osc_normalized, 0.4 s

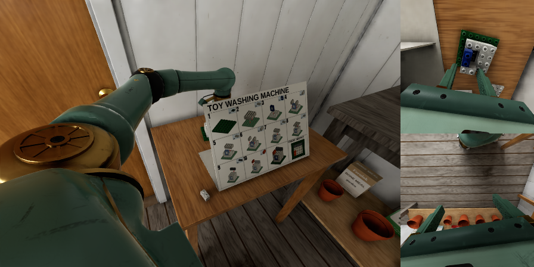R 430 -227 965, 0 0 -100, 0 100 0, 110. L 558 499 825, 1 0 -100, 42 91 0, 45. Base. Head 55 42. Camera 150 69 1296, 43 61 -67, 82 -57 0

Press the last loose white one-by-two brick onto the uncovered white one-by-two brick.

[0.000, 0.000, 0.000, 0.000, 0.000, 0.000, -1.00, 0.006, 0.001, 0.013, 0.000, 0.000, 0.000, 0.28, 0.000, 0.000, 0.000, 0.000, 0.000]
